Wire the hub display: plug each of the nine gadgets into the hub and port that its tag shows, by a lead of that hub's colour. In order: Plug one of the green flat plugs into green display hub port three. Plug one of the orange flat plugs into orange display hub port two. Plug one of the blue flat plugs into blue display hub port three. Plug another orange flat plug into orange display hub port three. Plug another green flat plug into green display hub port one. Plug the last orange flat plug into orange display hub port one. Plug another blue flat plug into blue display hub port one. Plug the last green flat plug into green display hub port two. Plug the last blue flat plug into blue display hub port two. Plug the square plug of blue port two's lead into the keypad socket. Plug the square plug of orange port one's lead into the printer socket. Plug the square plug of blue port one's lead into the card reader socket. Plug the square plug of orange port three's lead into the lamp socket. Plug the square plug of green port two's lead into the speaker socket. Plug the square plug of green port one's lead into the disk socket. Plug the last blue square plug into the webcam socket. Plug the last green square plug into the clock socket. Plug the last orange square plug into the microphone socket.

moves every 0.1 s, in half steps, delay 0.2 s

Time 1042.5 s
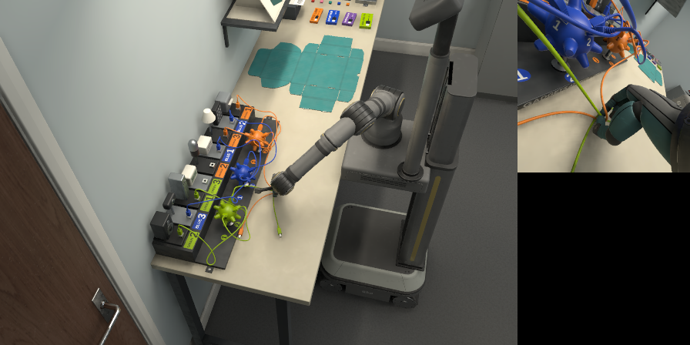C550 R487867534486599501508500600000t515532591i516543592m505536561e554779534

R542470514499496488500
R554474520501492487500m500500497
R561480523499490486500
R565486525499488486500m500500497
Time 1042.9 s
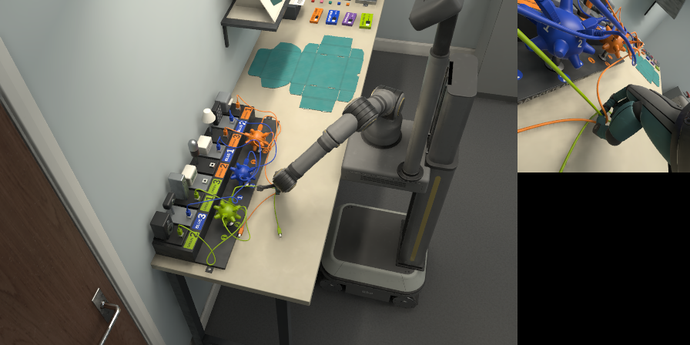C550 R490863534489599501507500600000t515532591i517543592m505536557e556775535

R570492525499488486500
R576498526501486484500m500501498
R580506526503484483500
R588514525503482483500m500501499
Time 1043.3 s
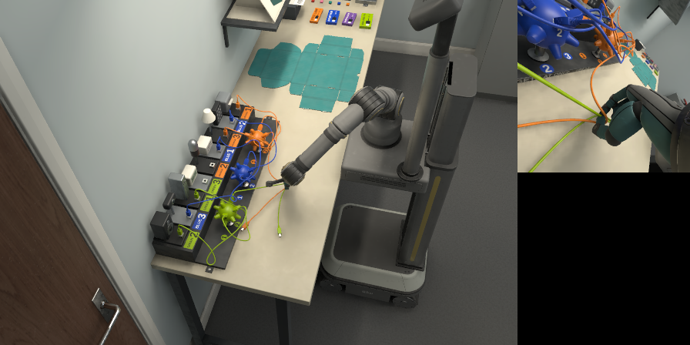C550 R499860537496600499501501600000t517531590i517540590m505536554e561767538

R585518522501482484500
R573516511501480484500t498506498
R563518509503480483500
R555516507502482486500
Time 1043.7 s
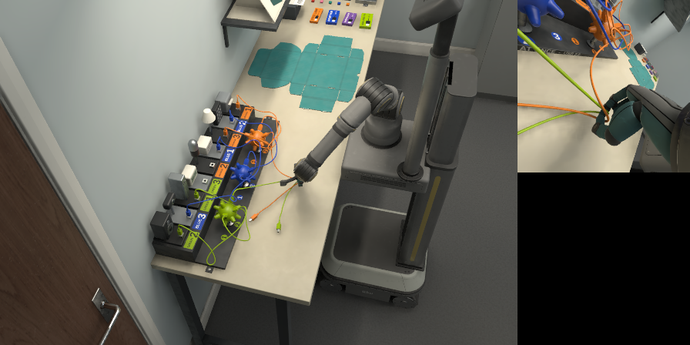C550 R511861540504600500492500600000t516532590i517540590m505538553e566762541

R543512508502488489500
R530508508
hold
Ri500496498
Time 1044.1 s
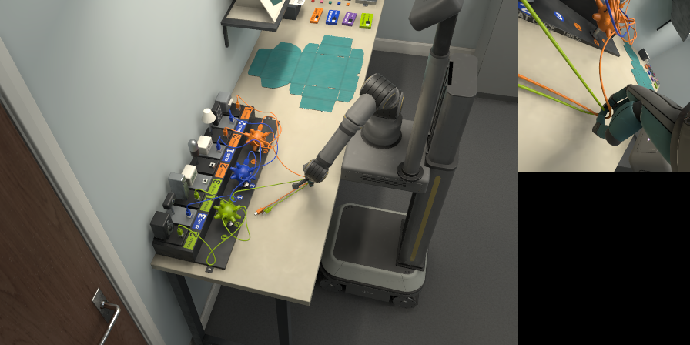C550 R520864541512599502482500598000t516532590i517540590m505538553e569760542

hold
hold
hold
Rt500505498
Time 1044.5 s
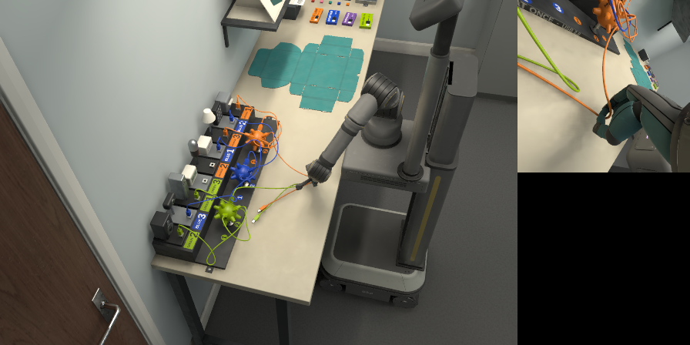C550 R522864541513599503481500598000t516532590i516541591m505538553e569760542

R497494500498498501500
R498482497498496501500
R496466491498494504500
R494448485499492506500
R493434480497492507500
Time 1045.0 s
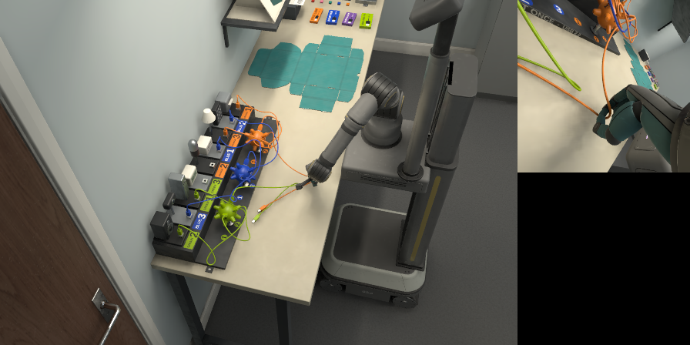C550 R522864541513599502481500598000t516533590i516541591m505538553e570759543

R489428478496490508500
R486426478496488508500
R482426476496488508500
R480428475495488506500
